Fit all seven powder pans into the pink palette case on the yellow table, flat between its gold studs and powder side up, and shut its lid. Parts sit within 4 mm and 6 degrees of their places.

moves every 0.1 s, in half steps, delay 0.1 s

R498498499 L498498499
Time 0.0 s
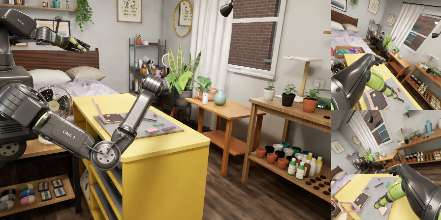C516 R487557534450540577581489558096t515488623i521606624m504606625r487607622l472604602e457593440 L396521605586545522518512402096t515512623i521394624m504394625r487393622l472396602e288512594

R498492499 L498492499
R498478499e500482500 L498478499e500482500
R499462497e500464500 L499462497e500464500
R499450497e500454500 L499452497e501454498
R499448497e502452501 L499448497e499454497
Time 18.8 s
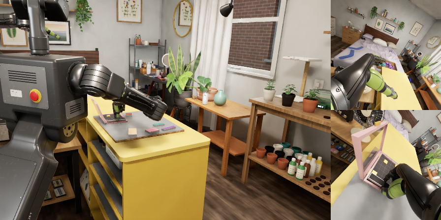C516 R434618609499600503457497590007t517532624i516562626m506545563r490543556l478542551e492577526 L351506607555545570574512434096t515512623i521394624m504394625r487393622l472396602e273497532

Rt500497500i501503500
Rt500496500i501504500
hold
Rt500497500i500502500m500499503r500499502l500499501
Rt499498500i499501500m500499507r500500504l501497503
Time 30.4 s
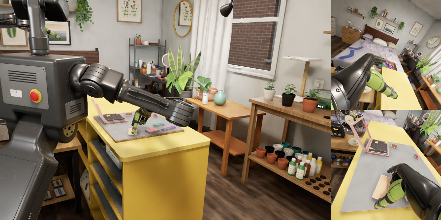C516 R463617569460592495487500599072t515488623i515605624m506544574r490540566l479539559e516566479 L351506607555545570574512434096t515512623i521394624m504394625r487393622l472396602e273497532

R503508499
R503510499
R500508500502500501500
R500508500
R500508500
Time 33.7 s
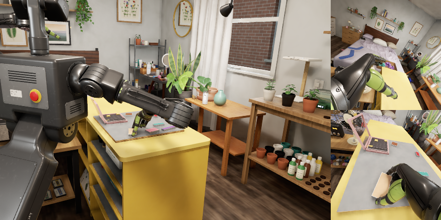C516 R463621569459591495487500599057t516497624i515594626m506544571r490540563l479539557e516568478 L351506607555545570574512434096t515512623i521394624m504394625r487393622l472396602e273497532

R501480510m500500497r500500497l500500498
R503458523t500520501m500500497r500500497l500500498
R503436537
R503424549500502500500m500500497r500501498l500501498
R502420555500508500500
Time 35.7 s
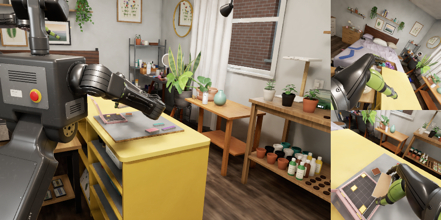C516 R441601616471591529571500570057t516497624i515594626m507545563r490543556l478542551e488577530 L351506608555546570574512434096t515512623i521394624m504394625r487393622l472396602e273497532

R465550504502536501500e455494536
R475546495500532500500e461498526
R485536491500524500500e471502518
R492524490500516500500e482500510
hold
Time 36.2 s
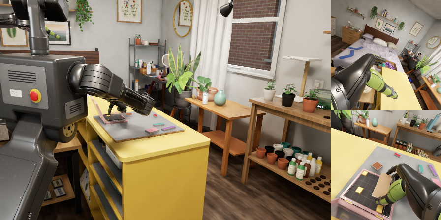C516 R433613618481591537589500545057t516497624i515594626m507545563r490543556l478542551e477576539 L351506607555545570574512434096t515512623i521394624m504394625r487393622l472396602e273497532

R499500497500502500500
hold
hold
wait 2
R502498497
R503498495
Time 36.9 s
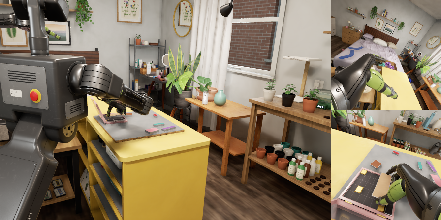C516 R432615618483591537591500542057t516497624i515594626m507545563r490543556l478542551e476576539 L351506607555545570574512434096t515512623i521394624m504394625r487393622l472396602e273497532

hold
hold
R501498498
R502500497
R501502494500498500500e504494500
R501504494e506490501
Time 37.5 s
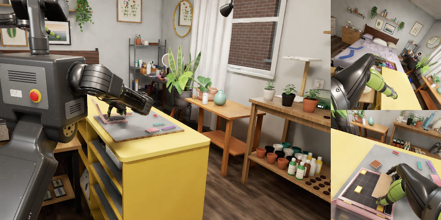C516 R433615617483591537591500542057t516497624i515594626m507545563r490543556l478542551e477576539 L351506607555545570574512434096t515512623i521394624m504394625r487393622l472396602e273497532

R500506496e503492502
R501508498e502496501
R501508498e503494502
R503506495e505492503
R503502495e505490503
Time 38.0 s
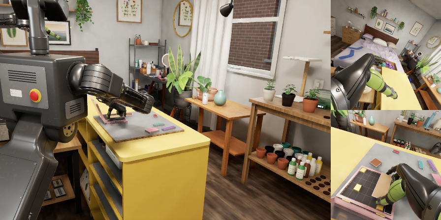C516 R433618617482591537590500543057t516497624i515594626m507545563r490543556l478542551e478574539 L351506607555545570574512434096t515512623i521394624m504394625r487393622l472396602e273497532

R500502496e505488503
R499502497e502488504
R501504498e502488504
R501498498e498504499
hold
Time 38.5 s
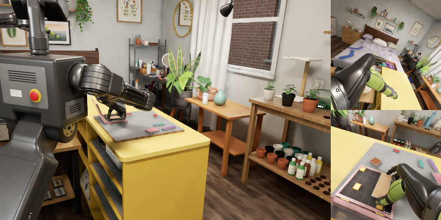C516 R433619616482591537590500543057t516497624i515594626m507545563r490543556l478542551e479571540 L351506607555545570574512434096t515512623i521394624m504394625r487393622l472396602e273497532

hold
hold
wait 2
Rt500512501i500489501
Rt500502500i500498500e502492504
Rt500498500i500502500
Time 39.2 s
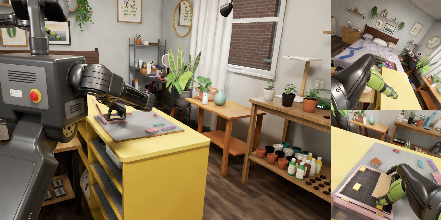C516 R433619616482591537590500543058t516497624i515594626m507545563r490543556l478542551e479572540 L351506607555545570574512434096t515512623i521394624m504394625r487393622l472396602e273497532

R502496497t500496500i500503500
R502496497t500496500i500503500
Rt500498500i500503500m500500501r500500501
Rm500499505r500497503l500499501
Rt499500500i500502500m500498507r500498506l501498505
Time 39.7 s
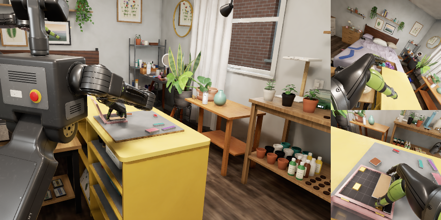C516 R433619616482591537590500543065t516492624i515599625m507545563r490542556l478542551e479571540 L351506607555545570574512434096t515512623i521394624m504394625r487393622l472396602e273497532

Rm500498508r500499504l500498504
Rm500500506r500500503l501498506e502488504
R501496498m500500504r500501504l500499504
R501490498l501500504e503480507
R499484497l500500502e507470509
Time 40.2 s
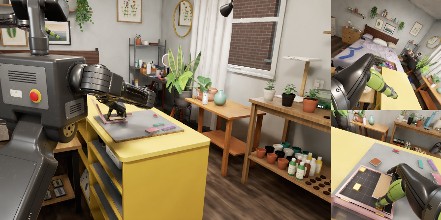C516 R433618616482591537590500543065t515492624i515601625m507543573r490541563l479539558e479570541 L351506607555545570574512434096t515512623i521394624m504394625r487393622l472396602e273497532

R501470498m500500501r500500502e507462511
R502470497e505466510
R502482497r500499501e504480505
hold
R501496498
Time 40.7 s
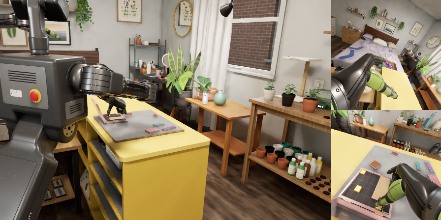C516 R433613616483591537590500543065t515492624i515601625m506543574r490541566l478539559e481562543 L351506607555545570574512434096t515512623i521394624m504394625r487393622l472396602e273497532

hold
hold
R502482497t499505500i500498500
R508466491500498500500t499506500i500497500
R526456480498496499500i500497500
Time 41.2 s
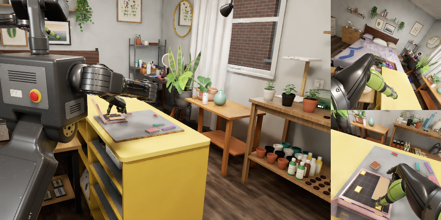C516 R433611616482591537590500543061t515495624i515599626m506543574r490540566l478539559e481561543 L351506608555545570574512434096t515512623i521394624m504394625r487393622l472396602e273497532

R546456467495492497500t500502500
R564464455493490496500t500508501i500492501m500500499r500500499l500500499
R577478446493490496500t500504501i500498501m500501500r499500500l501500500
R583492440493490496500t500509501i500493501m500500498r500500499l501500499
R583500440492490498500t500496499i500502499m500500501r500500501l500500501
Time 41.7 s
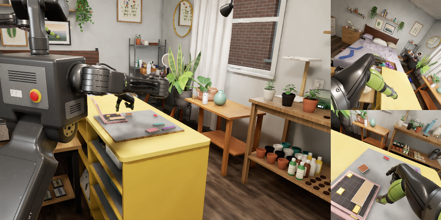C516 R448603605483593531587499550051t515503625i515593626m506544574r490540565l479539559e495555535 L351506607555545570574512434096t515512623i521394624m504394625r487393622l472396602e273497532

R583502440491490495500t500495499l500500501
R582504442491490495500
R580506441493490496500
R581510439493490496500
R579518442493488496500
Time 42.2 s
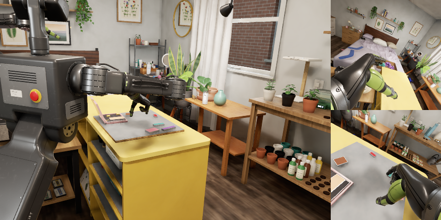C516 R470604589484596523582500558055t515499624i515594625m506543575r490540566l479539560e512551513 L351506607555545570574512434096t515512623i521394624m504394625r487393622l472396602e273497532

R575526445492488493500
R562536455494492494500
R545546468495494497500
R525544482497496498500
R511532493
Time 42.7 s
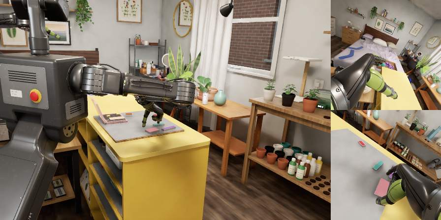C516 R487614577486598516576501565055t515499624i515595625m506543575r490540566l479539560e519550493 L351506607555545570574512434096t515512623i521394624m504394625r487393622l472396602e273497532

R502518497
hold
hold
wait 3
R499498502
hold
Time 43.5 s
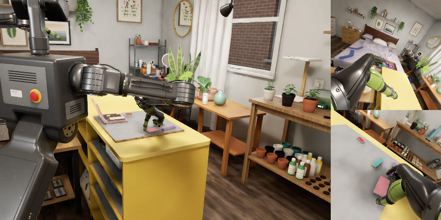C516 R488618576486598516576500565055t515499624i515595625m506543575r490540566l479539560e519551491 L351506607555545570574512434096t515512623i521394624m504394625r487393622l472396602e273497532

hold
hold
R499500497
R500502496498500499500
R501506494
R499508497
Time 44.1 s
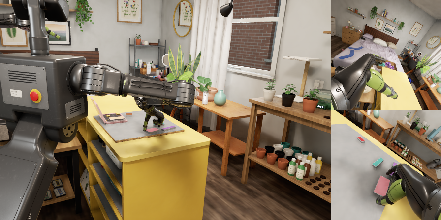C516 R488618576486598515576500565055t515499624i515595625m506543575r490540566l479539560e519551492 L351506607555545570574512434096t515512623i521394624m504394625r487393622l472396602e273497532

R499508497
R498508499
R500508500
R500508500
R501506498
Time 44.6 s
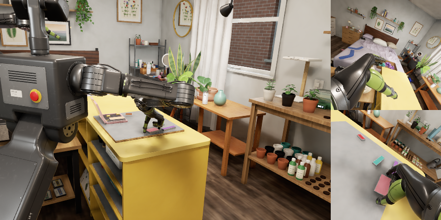C516 R487621576486598515576500565055t515499624i515595625m506543575r490540566l479539560e519553492 L351506607555545570574512434096t515512623i521394624m504394625r487393622l472396602e273497532

R501506498
R499508497
R498498499
hold
R500498500
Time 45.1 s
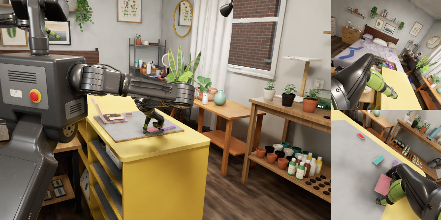C516 R488621576486598515576501565055t515499624i515595625m506543575r490540566l479539560e519553492 L351506607555545570574512434096t515512623i521394624m504394625r487393622l472396602e273497532

hold
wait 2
Rt500511500i500491500
Rt500513500i500488500
Rt500513500i500488500
Rt500504500i500498500
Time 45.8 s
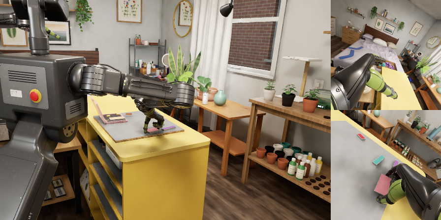C516 R487621576486598515576501565043t515506624i515585625m506543575r490540566l479539560e519553492 L351506607555545570574512434096t515512623i521394624m504394625r487393622l472396602e273497532

R500500500t500507500i501494500m500500498r500500498l500500499
Rt500514500i501488500m500500497r500500497l501500497
Rt501518499i502484499m500500497
Ri501486499m500500497r500500497l501501497
Rt501520498i501484498m500500497r500500497l501500497
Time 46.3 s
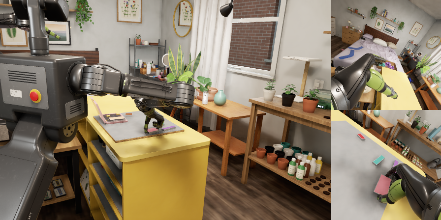C516 R487621576486598515576501565041t515508624i516583626m507543572r490540563l479539557e519553492 L351506607555545570574512434096t515512623i521394624m504394625r487393622l472396602e273497532

Rm500500497
Rm500500497r500500497l500500498
hold
Rm500500497r500501497l500500498
R500494500
R499478502m500500497r500501498l500501498
